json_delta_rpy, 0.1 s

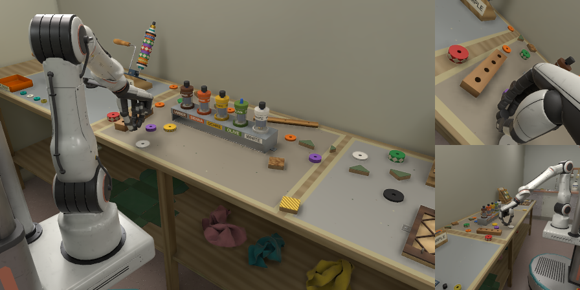R 461 367 864, 0 0 -100, 93 36 1, 14, tips 20 47 177, 34 83 179, 9 82 177, -14 60 80, -31 59 72. Base. Camera -250 -747 1518, 63 59 -50, 69 -73 1

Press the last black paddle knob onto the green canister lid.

{"arm": {"position": {"x": 8.5, "y": -18.2, "z": 11.1}, "grip": 0.00}}
